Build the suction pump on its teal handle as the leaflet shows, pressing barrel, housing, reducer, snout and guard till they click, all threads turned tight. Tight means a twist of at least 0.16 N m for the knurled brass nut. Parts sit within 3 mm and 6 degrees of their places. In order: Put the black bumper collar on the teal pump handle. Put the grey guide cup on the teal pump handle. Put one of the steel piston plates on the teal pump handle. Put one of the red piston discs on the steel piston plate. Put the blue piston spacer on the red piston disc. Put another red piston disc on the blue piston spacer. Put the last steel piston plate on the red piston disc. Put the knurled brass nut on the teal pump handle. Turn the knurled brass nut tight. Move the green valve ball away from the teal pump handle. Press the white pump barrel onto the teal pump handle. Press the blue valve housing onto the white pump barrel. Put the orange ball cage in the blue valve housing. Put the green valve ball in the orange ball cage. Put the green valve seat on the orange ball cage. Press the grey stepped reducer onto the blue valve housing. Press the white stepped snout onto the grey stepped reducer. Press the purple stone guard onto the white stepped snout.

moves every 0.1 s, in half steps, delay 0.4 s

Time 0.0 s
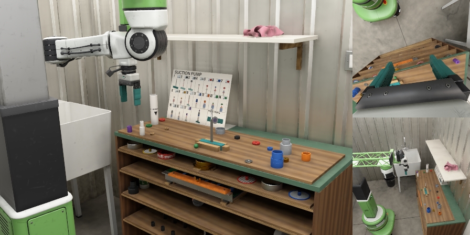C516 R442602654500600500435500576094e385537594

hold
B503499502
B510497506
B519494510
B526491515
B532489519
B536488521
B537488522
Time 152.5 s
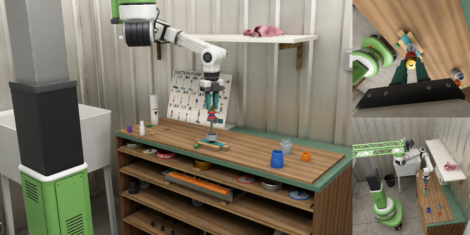C516 R532613661499600500596501527026e474525711

R500500500500530500500
hold
hold
hold
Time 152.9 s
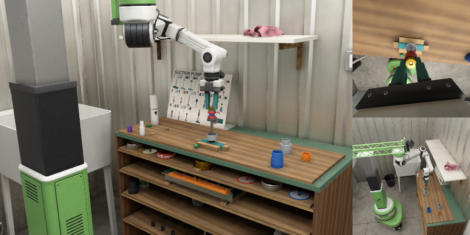C516 R532613661499600500591501458026e476520711

R501500498500502500533
hold
hold
hold
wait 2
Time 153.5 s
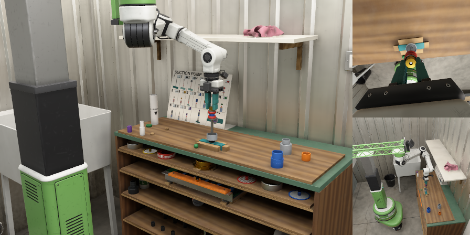C516 R532613661499600500579501439026e476520711

hold
hold
hold
hold
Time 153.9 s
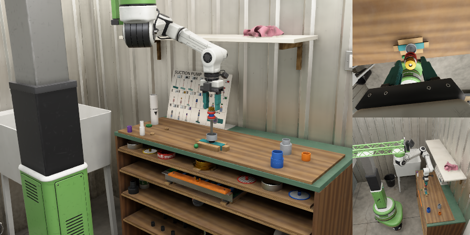C516 R532613660499600500579501438053e476520711

R498476499500492500500e495476502
R496456500500480500500
R480460498500460500500
R465480496500444500500
R456492493500434500500e471480502
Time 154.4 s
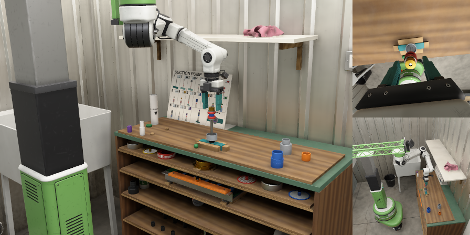C516 R532613660499600500579501439059e476520711

R452498491500432500500e486446497
R449502492500432500500e496434491
R451504493500432500500e496444491
R457512494500432500500e499464493
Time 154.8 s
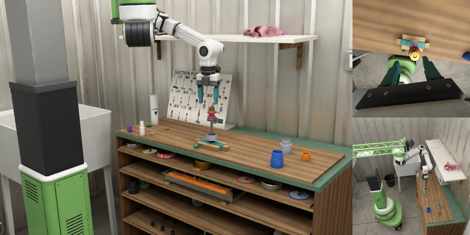C516 R528606660500600500592500460059e472515711

R464522495500432500500e499492497
R477536496500432500500e499524506
R488546498499432502500e505544507
R494548499499432502500e505550507
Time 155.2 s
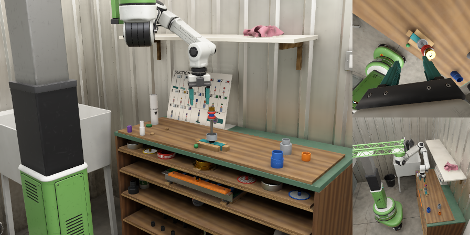C516 R517607658500600500599500515059e470504710

R496548500500432500500
R497550498500432500500
R498550499500432500500
R500550500502430501500e472586505
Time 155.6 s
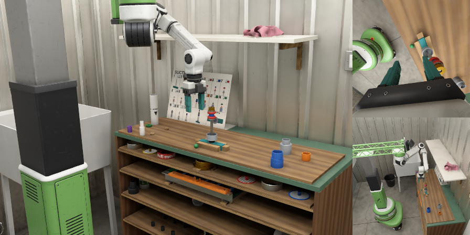C516 R512615658500600500580500560059e470507711

R498548499502432501500
R498548499500432500500
R500550500501432498500
R500550500501432498500
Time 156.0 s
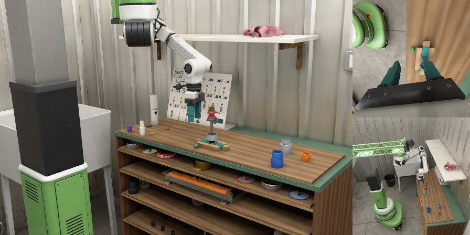C516 R512625658500600500542500591059e468521712

R500550500500432500500
R500548500500432500500e471568481
R500548500500436500500e474562481
R500544500500458500500
